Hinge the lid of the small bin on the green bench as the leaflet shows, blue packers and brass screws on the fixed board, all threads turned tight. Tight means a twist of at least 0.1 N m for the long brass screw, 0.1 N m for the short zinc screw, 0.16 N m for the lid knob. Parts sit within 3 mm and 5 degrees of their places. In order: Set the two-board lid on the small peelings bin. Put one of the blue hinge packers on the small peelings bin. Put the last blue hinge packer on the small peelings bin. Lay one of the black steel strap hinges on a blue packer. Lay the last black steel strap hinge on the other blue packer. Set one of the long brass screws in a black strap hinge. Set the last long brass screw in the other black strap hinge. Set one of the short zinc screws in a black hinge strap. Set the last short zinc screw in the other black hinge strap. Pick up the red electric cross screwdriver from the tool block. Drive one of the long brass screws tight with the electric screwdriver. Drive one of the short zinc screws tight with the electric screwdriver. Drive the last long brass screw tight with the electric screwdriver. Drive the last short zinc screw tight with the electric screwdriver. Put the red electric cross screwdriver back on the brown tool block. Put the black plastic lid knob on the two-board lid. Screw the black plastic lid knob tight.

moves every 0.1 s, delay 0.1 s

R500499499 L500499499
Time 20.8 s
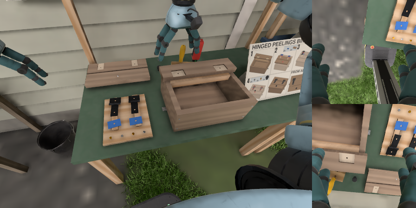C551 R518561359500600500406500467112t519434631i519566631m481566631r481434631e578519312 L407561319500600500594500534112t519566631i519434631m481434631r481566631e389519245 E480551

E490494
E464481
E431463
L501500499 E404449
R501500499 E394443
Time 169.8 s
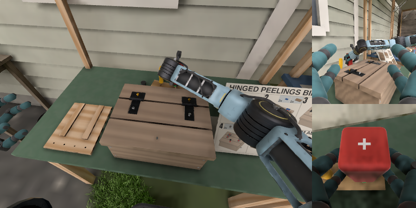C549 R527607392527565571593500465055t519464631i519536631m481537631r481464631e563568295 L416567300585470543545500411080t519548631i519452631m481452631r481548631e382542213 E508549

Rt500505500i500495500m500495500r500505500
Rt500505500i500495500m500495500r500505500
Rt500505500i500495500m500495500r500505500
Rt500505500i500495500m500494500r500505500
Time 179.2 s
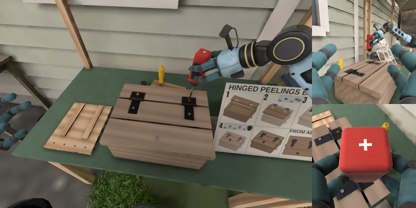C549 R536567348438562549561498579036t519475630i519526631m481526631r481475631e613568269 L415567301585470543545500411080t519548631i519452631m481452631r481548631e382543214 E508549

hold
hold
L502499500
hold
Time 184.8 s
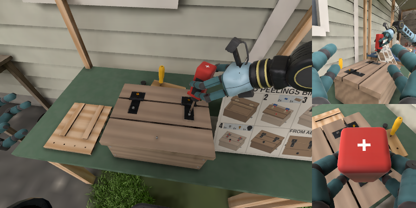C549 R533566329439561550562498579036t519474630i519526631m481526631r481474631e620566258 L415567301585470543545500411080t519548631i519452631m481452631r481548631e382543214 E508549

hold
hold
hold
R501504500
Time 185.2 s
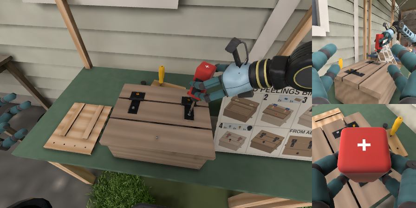C549 R533567329439561550562498579036t519474630i519526631m481526631r481474631e620566258 L415567301585470543545500411080t519548631i519452631m481452631r481548631e382543214 E508549

hold
hold
R500504499
hold
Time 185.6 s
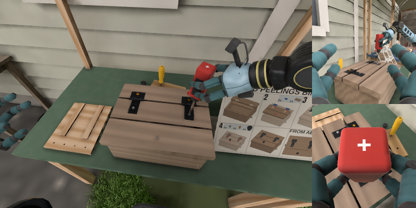C549 R533567329439561550562498579036t519474630i519526631m481526631r481474631e620566258 L415567301585470543545500411080t519548631i519452631m481452631r481548631e382543214 E508549

R500504500
hold
R501504500
hold
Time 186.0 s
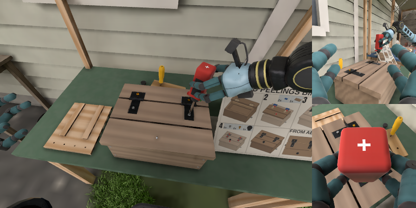C549 R533567329439561550562498579036t519474630i519526631m481526631r481474631e620566258 L415567301585470543545500411080t519548631i519452631m481452631r481548631e382543214 E508549

hold
hold
R500504500
hold
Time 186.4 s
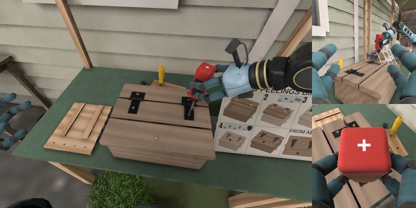C549 R533567329439561550562498579036t519474630i519526631m481526631r481474631e620566257 L415567301585470543545500411080t519548631i519452631m481452631r481548631e382543214 E508549

hold
hold
hold
R502504500
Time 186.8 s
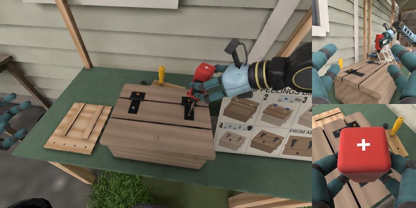C549 R533567329438561549561498579036t519474630i519525631m481526631r481475631e620566258 L415567301585470543545500411080t519548631i519452631m481452631r481548631e382543214 E508549

hold
hold
hold
hold
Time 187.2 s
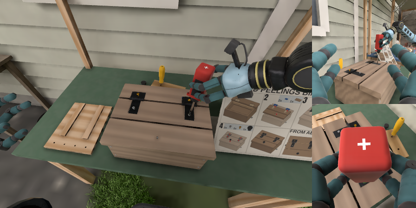C549 R533567329438562549560497580036t519474630i519526631m481526631r481475630e621566258 L416567301585470543545500411080t519548631i519452631m481452631r481548631e382543214 E508549

hold
hold
hold
hold
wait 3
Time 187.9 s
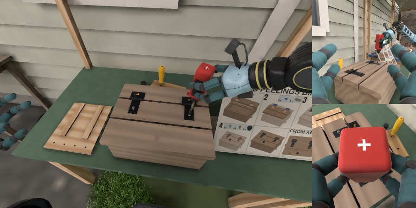C549 R533567329438561549561498579036t519474630i519526631m481526631r481475630e620566257 L415567301585470543545500411080t519548631i519452631m481452631r481548631e382543214 E508549

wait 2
R501501500499500500500
R501498500499498500500
R501496501499495500500
R501493501499493500500
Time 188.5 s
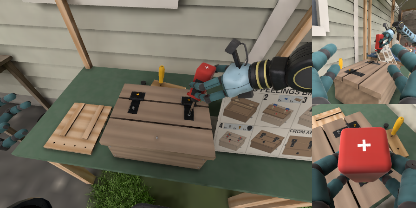C549 R533567329438561549560498580036t519474630i519526631m481526631r481475631e620566257 L415567301585470543545500411080t519548631i519452631m481452631r481548631e382543214 E508549

R501485500499494500500
R498478500
R483478506500499500500
R467484516500501500500
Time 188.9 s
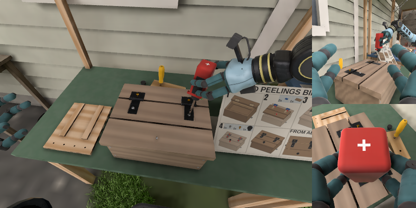C549 R533564329435562544555499583036t519474630i519526631m481526631r481474631e619565259 L415566301585470543545500411080t519548631i519452631m481452631r481548631e382542213 E508549

R451491524501502500500
R441495530501503500500
R435497531501503500500e453494551
R433498531501504501500e450491547
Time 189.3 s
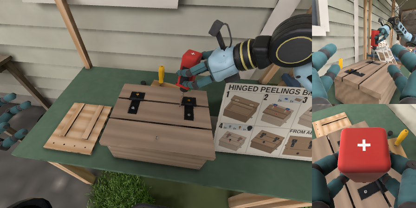C549 R521561335436562544556499583036t519474630i519526631m481526631r481474631e610565272 L415566301585470543545500411080t519548631i519452631m481452631r481548631e382542213 E508549

R433498531501504501500
R434499531501504501500
R434499531501504500500
R437500530
